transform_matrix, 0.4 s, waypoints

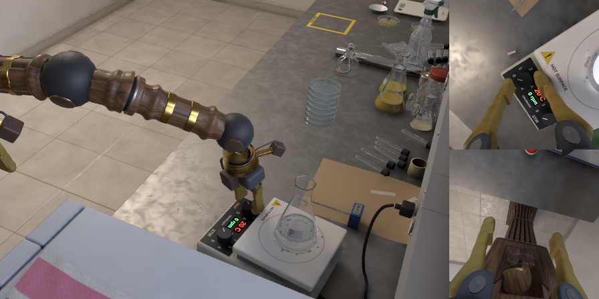R 361 54 1233, 0 0 -100, 0 -100 0, 100. L 634 453 995, 11 25 -96, 91 -42 -1, 38. Camera 893 -273 1716, -32 73 -61, 90 43 4
right matrix: 1.000 -0.001 -0.001 0.361 -0.001 -1.000 -0.004 0.054 -0.001 0.004 -1.000 1.233; gripper: 0.100
left matrix: 0.404 0.909 0.107 0.634 0.874 -0.418 0.249 0.453 0.271 -0.007 -0.962 0.995; gripper: 0.038

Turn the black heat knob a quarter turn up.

right matrix: 1.000 -0.001 0.000 0.361 -0.001 -1.000 -0.003 0.053 0.000 0.003 -1.000 1.233
left matrix: 0.405 0.908 0.109 0.635 0.874 -0.419 0.247 0.453 0.270 -0.005 -0.963 0.982; gripper: 0.000
